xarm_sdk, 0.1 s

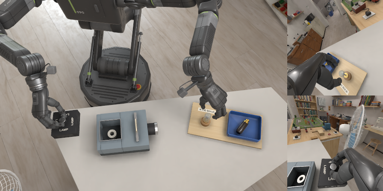R 665 62 190, 11 52 -85, 99 -13 6, 17, tips 15 29 123, 24 61 125, 6 61 126, -10 43 56, -22 42 51. L 512 593 123, 0 0 -100, -50 -86 0, 40, tips 15 -19 124, 24 -75 125, 6 -74 125, -10 -40 66, -21 -39 59. Camera 969 454 1067, -45 -12 -88, -17 98 -4
right.set_servo_cartesian([664.7, 61.8, 190.0, 176.2, -31.9, 84.7])
right.set_gripper_position(148)
right.move_thumb(14.6, 29.0, 123.5)
right.move_index(23.8, 60.9, 125.3)
right.move_middle(6.2, 60.6, 125.5)
right.move_ring(-10.4, 43.0, 55.8)
right.move_little(-22.0, 41.5, 50.7)
left.set_servo_cartesian([512.3, 592.9, 123.3, -179.8, -0.2, -30.3])
left.set_gripper_position(355)
left.move_thumb(15.0, -19.3, 124.5)
left.move_index(23.5, -74.5, 125.4)
left.move_middle(6.4, -74.3, 125.3)
left.move_ring(-9.9, -40.0, 66.1)
left.move_little(-21.5, -39.1, 59.2)

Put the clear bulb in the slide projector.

right.set_servo_cartesian([664.9, 61.7, 190.1, 176.2, -31.9, 84.7])
right.set_gripper_position(18)
right.move_thumb(17.0, 44.0, 118.8)
right.move_index(22.2, 51.0, 121.7)
right.move_middle(6.8, 56.4, 124.2)
right.move_ring(-10.6, 43.4, 55.6)
right.move_little(-21.5, 41.5, 50.7)
left.set_servo_cartesian([512.1, 592.1, 99.5, -179.9, -0.1, -30.3])
left.set_gripper_position(354)
left.move_thumb(14.6, -19.5, 124.5)
left.move_index(23.5, -74.6, 125.4)
left.move_middle(6.3, -74.3, 125.3)
left.move_ring(-10.0, -40.6, 65.3)
left.move_little(-21.3, -39.0, 59.5)
